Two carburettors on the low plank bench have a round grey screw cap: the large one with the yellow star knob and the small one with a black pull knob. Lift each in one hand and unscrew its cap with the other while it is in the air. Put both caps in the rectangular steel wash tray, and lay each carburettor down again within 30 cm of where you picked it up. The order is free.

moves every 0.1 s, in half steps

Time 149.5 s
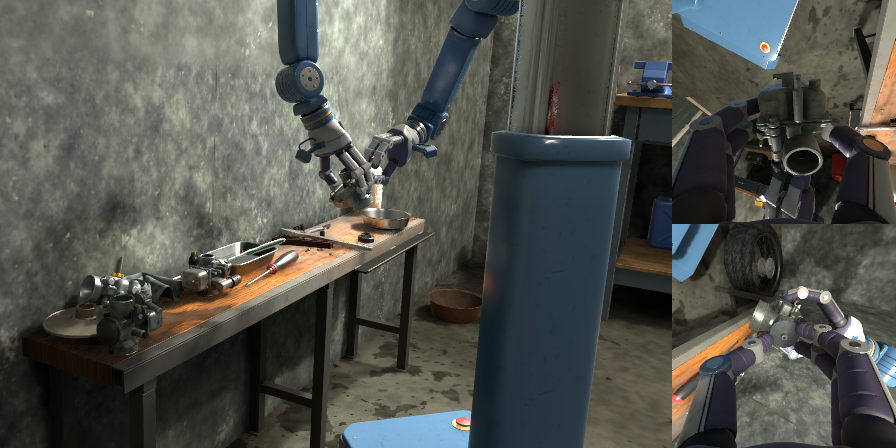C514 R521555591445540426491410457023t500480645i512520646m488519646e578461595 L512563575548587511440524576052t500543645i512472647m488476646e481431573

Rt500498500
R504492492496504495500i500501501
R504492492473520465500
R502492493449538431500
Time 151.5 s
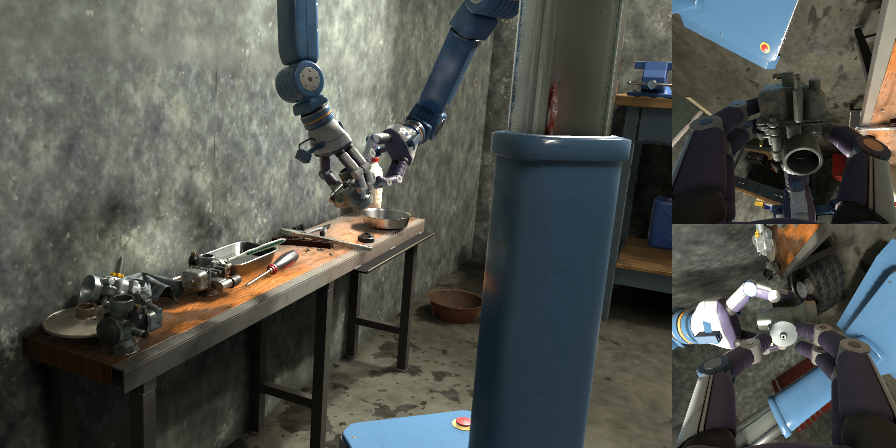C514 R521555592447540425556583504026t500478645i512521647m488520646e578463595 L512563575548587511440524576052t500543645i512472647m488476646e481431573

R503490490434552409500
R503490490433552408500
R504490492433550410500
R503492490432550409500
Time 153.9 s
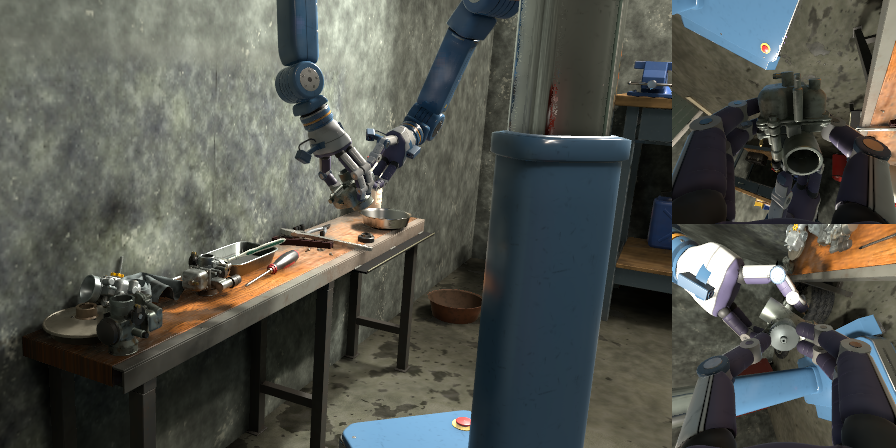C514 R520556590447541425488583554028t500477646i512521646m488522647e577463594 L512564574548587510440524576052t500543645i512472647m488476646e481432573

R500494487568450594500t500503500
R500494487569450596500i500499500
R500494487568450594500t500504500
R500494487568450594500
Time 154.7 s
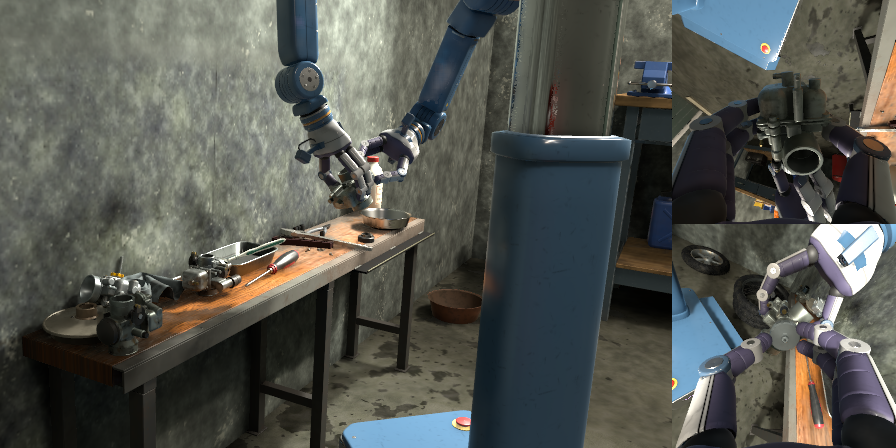C514 R520556590446541427420446528026t500478646i512521647m488522647e577461595 L511564574548587510440524576052t500543645i512472647m488476646e481432572

R499494488569450596500i500498500m500497500
R499494488569450596500
R499494488568448594500m500497499
R499494488564452589500
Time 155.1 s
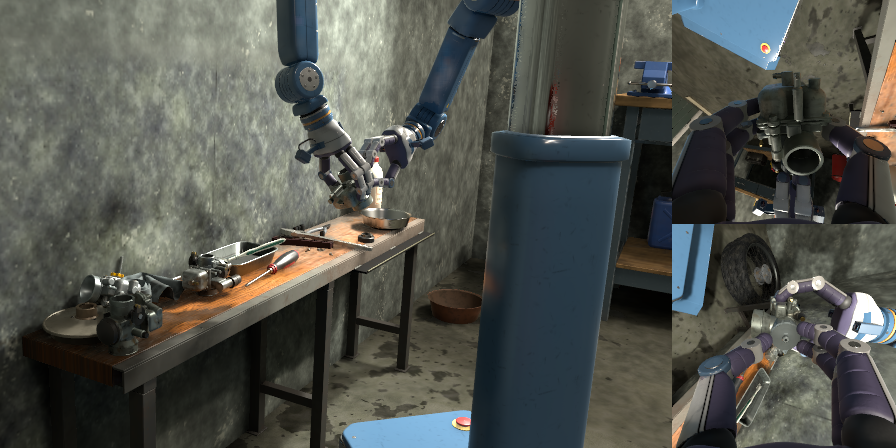C514 R520556590445541427464410477026t500478646i512522647m488522647e578462595 L511564574548587510440524576052t500543645i512472647m488476646e481432572

R505490494541470559500m500497499
R510486500517488525500m500497499
R510486500t500502499i500497499
Ri500499499
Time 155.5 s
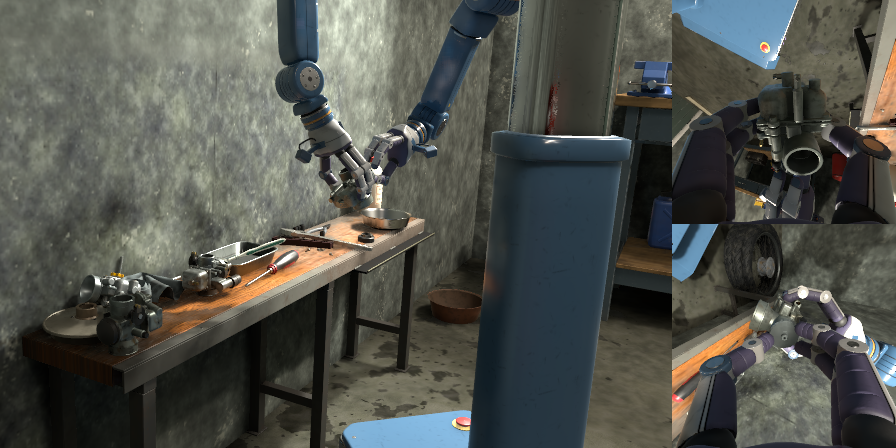C514 R521555591445540427491410457022t500480645i512520647m488519646e578461596 L512563575548587511440524576052t500543645i512472647m488476646e481431573

Rt500498500i500501500m500501501
hold
R502492493496502495500m500502500
R502492493474518467500m500501500
R502490493452536436500
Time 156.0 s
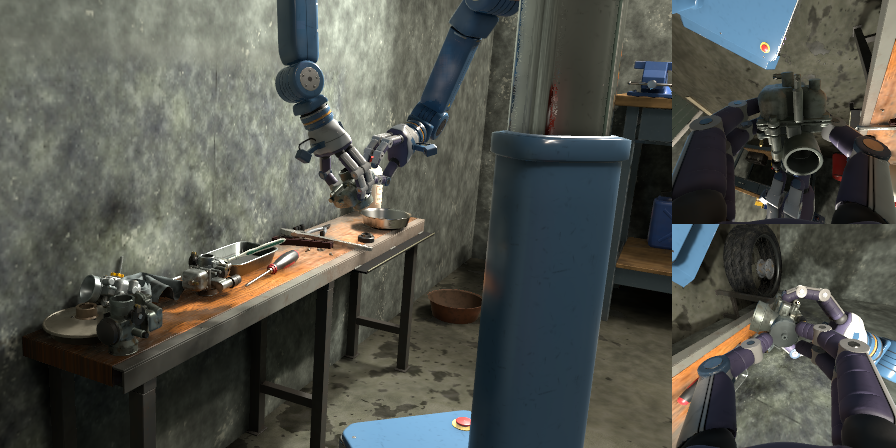C514 R521555591445540426487409460025t500479645i512520647m488520647e578462595 L512563575548587511440524576052t500543645i512472647m488476646e482431573

R502490493439548415500
R501492492438548414500
R503492490434548412500
R503492490435548414500
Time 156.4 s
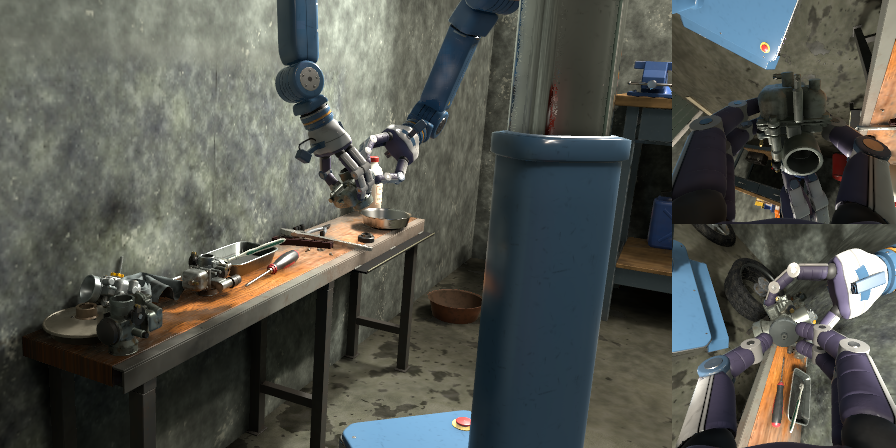C514 R521555591446541427426435518025t500479645i512521647m488521647e578461596 L512563575548587511440524576052t500543645i512472647m488476646e482431573

R502492493437548412500
R502492493436550411500
R503492490434550412500
R503492490436548415500
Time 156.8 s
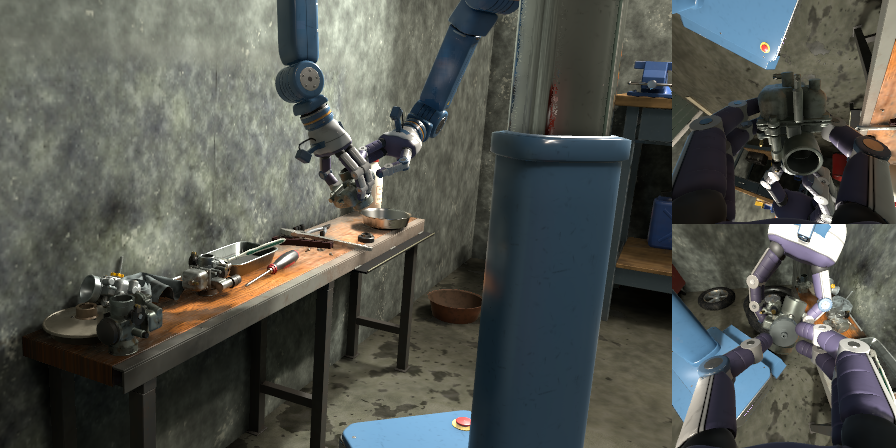C514 R521555592446541426421505561025t500479645i512521647m488521647e578461596 L512563575548587511440524576052t500543645i512472647m488476646e482431573

R501492492435548414500
R502490493437548412500
R504490492437548412500
R503492490437550412500
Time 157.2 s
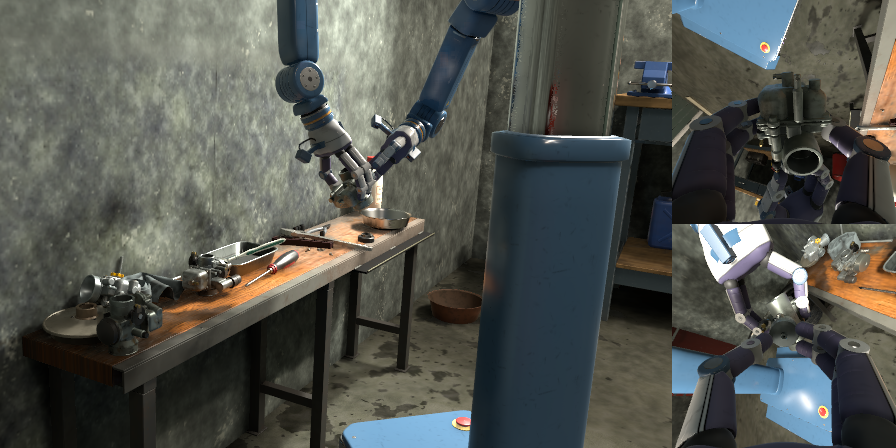C514 R521555592447541426469573562025t500479645i512521647m488521647e578461595 L512563575548587511440524576052t500543645i512472647m488476646e481431573

R503492490438548414500
R502492493436548415500
R501492492435548414500
R503492490434550412500
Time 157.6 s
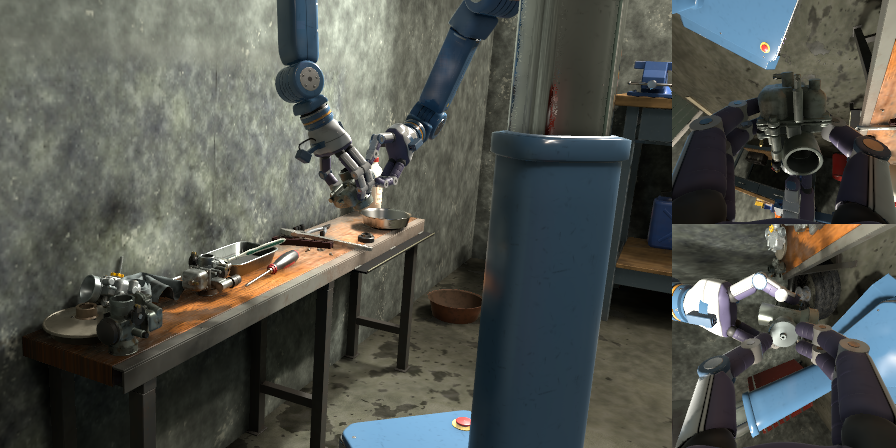C514 R521555592447540425538590521025t500479645i512521647m488521647e578463595 L512563575548587511440524576052t500543645i512472647m488476646e481431573

R504490489436548411500
R504490492436548411500
R503490490437548412500
R501492489439546418500
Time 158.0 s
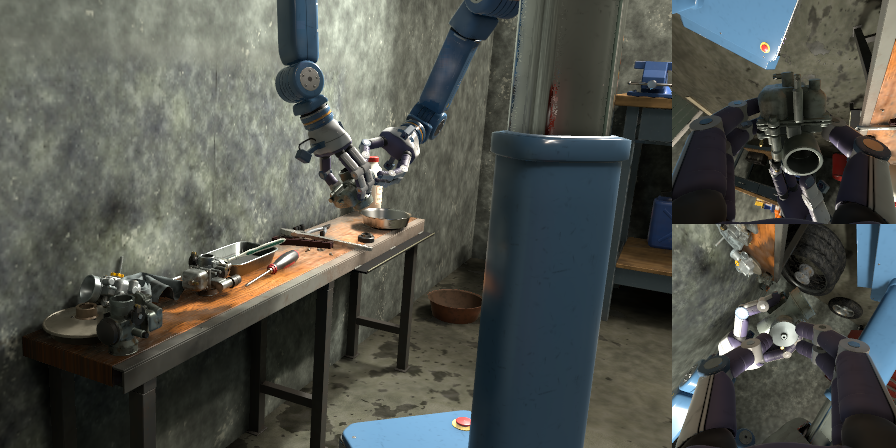C514 R521555592447540425582547466025t500479645i512521647m488521647e579462595 L512563575548587511440524576052t500543645i512472647m488476646e481431573

R498494484461530447500
R496498478489508486500
R495496481521486530500
R498496484545468561500
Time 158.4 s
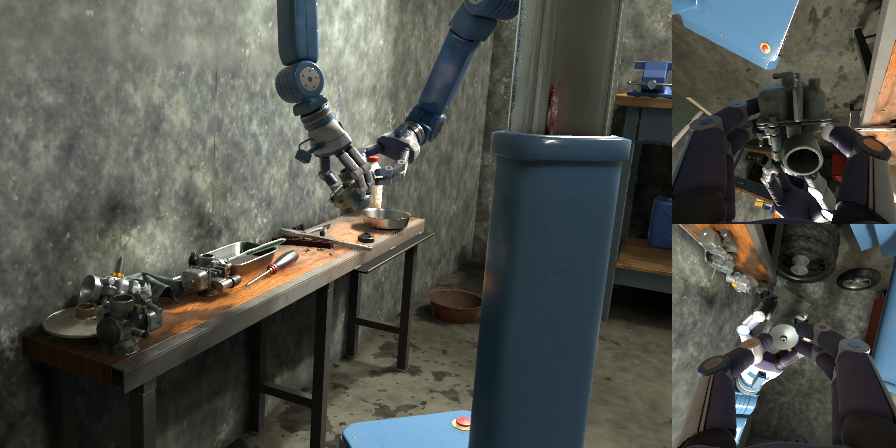C514 R520556590446539425584522451025t500479645i512521647m488521647e578463594 L512563575548587510440524576052t500543645i512472647m488476646e481432573

R499494486559458579500t500499501
R500492487559454583500
R500492487560454583500
R502494486560456583500
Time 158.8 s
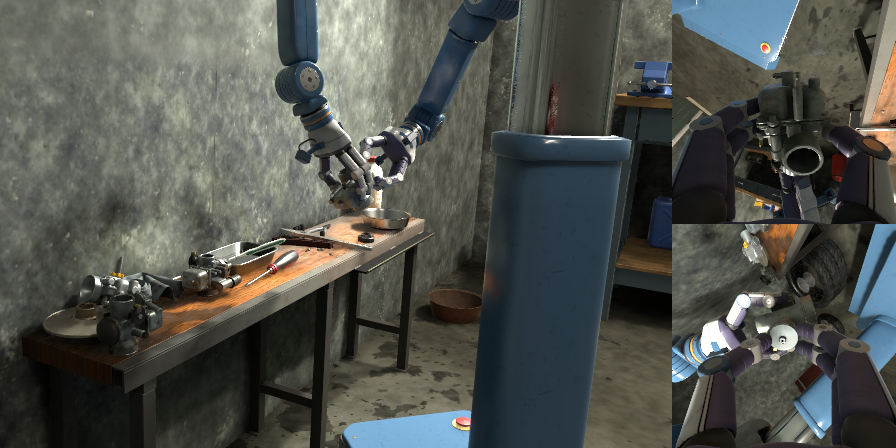C514 R520556590447540425565576494026t500478645i512521647m488521647e578463594 L512564574548587510440524576052t500543645i512472647m488476646e481432572

R502492486560456583500
R500492487561456582500
R500494487562456583500
R500494487562454583500
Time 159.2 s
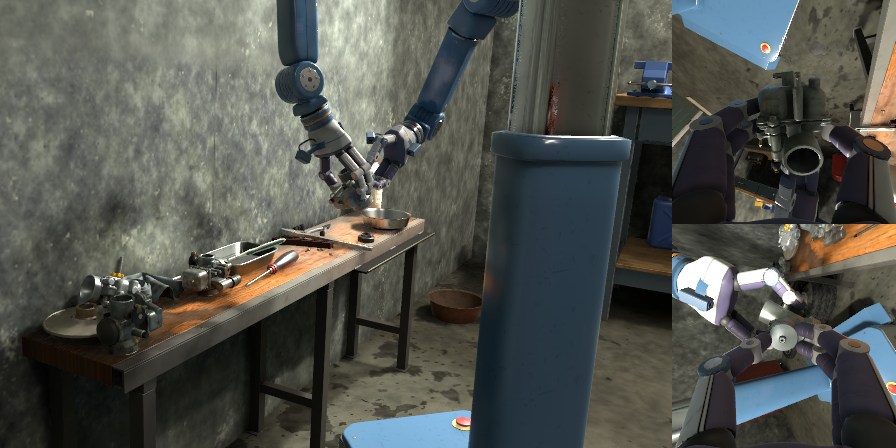C514 R520556590447541426500588548026t500478646i512521647m488521647e577462595 L512564574548587510440524576052t500543645i512472647m488476646e481432572

R502494486560456580500
R503494488556458575500
R506490495537474550500
R511486501516488523500
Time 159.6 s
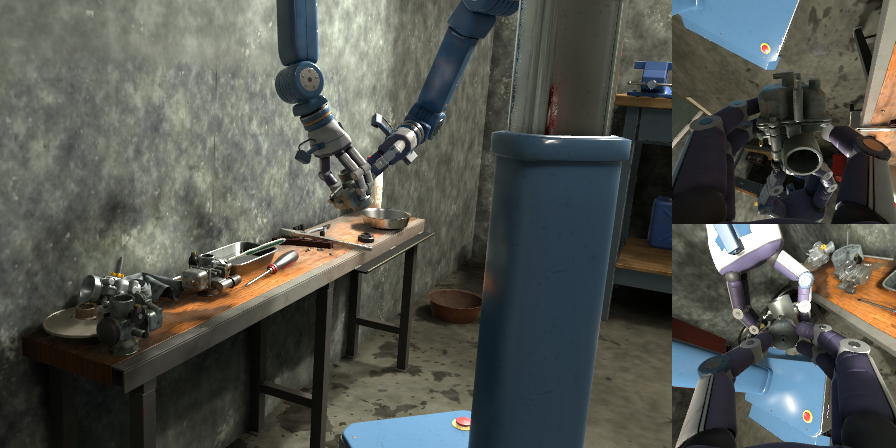C514 R520556590447541426449554567026t500478646i512521647m488521647e578461595 L512564574548587510440524576052t500543645i512472647m488476646e481432573

R508486501
hold
hold
hold
Rt500491500i500509500m500509500
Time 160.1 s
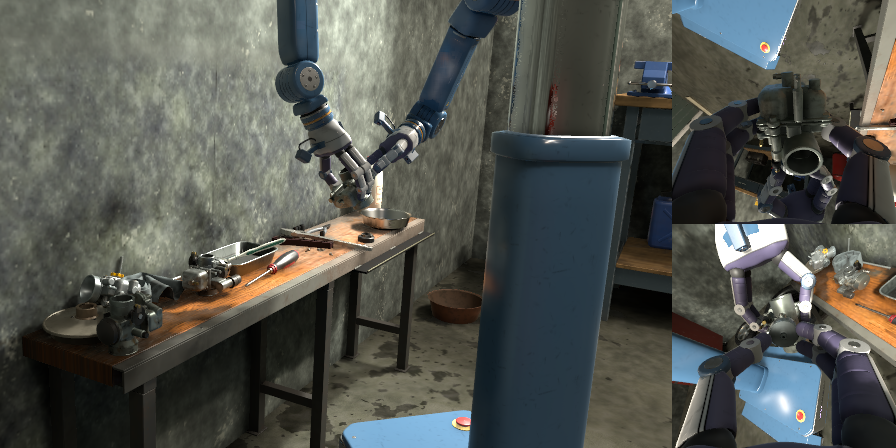C514 R521555592447541426447552567027t500477646i512521647m488521647e578461595 L512563575548587511440524576052t500543645i512472647m488476646e482431573

hold
hold
hold
hold
hold
